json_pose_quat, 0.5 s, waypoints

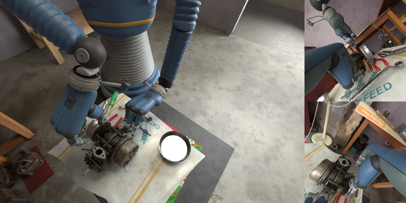R 788 -102 183, -10 -1 -100, 74 -67 -6, 44, tips 26 25 198, 27 118 200, 10 70 120, -18 64 107. L 728 28 53, 58 -42 -70, -48 52 -70, 0, tips 37 -70 129, 31 -81 199, 10 -70 119, -18 -65 106. Camera 1040 111 722, -57 6 -82, 9 100 1
{"right": {"position": [0.788, -0.102, 0.183], "rotation": [0.015, -0.914, -0.403, 0.045], "gripper": 0.044, "thumb": [0.026, 0.025, 0.198], "index": [0.027, 0.118, 0.200], "middle": [0.010, 0.070, 0.120], "ring": [-0.018, 0.064, 0.107]}, "left": {"position": [0.728, 0.028, 0.053], "rotation": [0.201, -0.359, 0.850, -0.330], "gripper": 0.000, "thumb": [0.037, -0.070, 0.129], "index": [0.031, -0.081, 0.199], "middle": [0.010, -0.070, 0.119], "ring": [-0.018, -0.065, 0.106]}}

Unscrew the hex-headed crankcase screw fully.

{"right": {"position": [0.788, -0.104, 0.177], "rotation": [0.059, -0.911, -0.405, 0.060], "gripper": 0.012, "thumb": [0.026, 0.047, 0.198], "index": [0.029, 0.097, 0.200], "ring": [-0.018, 0.065, 0.107]}, "left": {"position": [0.724, 0.028, 0.039], "rotation": [0.196, -0.359, 0.854, -0.322], "thumb": [0.037, -0.071, 0.128], "index": [0.033, -0.073, 0.197]}}
